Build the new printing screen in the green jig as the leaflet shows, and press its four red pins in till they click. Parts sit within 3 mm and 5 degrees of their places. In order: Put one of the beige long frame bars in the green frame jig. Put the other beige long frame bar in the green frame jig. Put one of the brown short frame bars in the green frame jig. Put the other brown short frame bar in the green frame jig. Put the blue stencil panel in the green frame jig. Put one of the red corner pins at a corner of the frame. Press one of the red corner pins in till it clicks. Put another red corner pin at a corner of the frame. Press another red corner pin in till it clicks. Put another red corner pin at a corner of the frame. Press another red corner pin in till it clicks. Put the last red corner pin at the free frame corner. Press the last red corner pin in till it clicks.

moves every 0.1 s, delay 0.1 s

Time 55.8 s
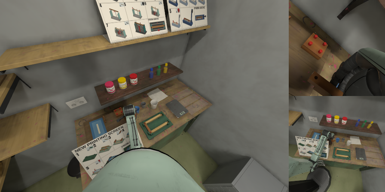C547 R477688366519598500462507592014t519540648i531573650m509573650r486551568e501665264 E498547

R543503510501518502500
R543504510501518502500
R542505510501519502500
R542506509501519502500
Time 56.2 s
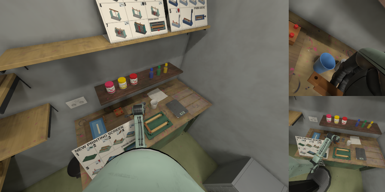C547 R493689370514599498486505599014t519540648i531573650m509573650r486551568e504665264 E498547

R542506509501519502500
R542507509501519502500
R541508508500519501500
R540509508500518501500
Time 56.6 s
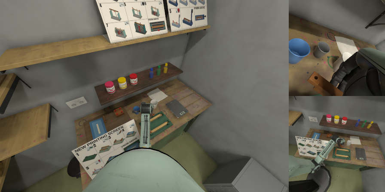C547 R512692374509599495515504599014t519540648i531573650m509573650r486551568e506665267 E498547

R540509508500518501500
R539510507500519502500t503521493m499488495
R538511506500519502500
R537512505500519501500
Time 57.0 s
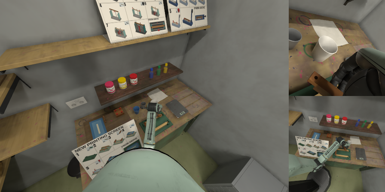C547 R531697378503600493545505589014t519540648i531573650m509573650r486551568e509663272 E498547

R535513504500519501500
R533514503499519501500
R530516502499519500500
R525517501499518500500
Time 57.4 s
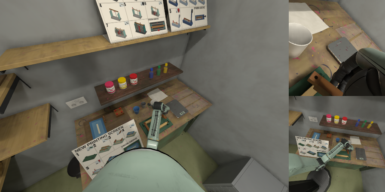C547 R547703380497600492569508572014t519540648i531573650m509573650r486551568e513661278 E498547

R516514499500515500500
R508511498500511500500
R503506499500506499500
hold
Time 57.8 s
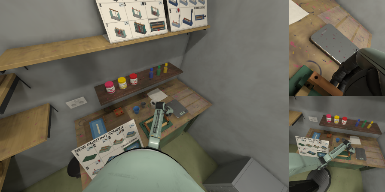C547 R555708380495600492583509556014t519540648i531573650m509573650r486551568e515660281 E498547

R499500501500500500500
hold
hold
R499505498501499499500
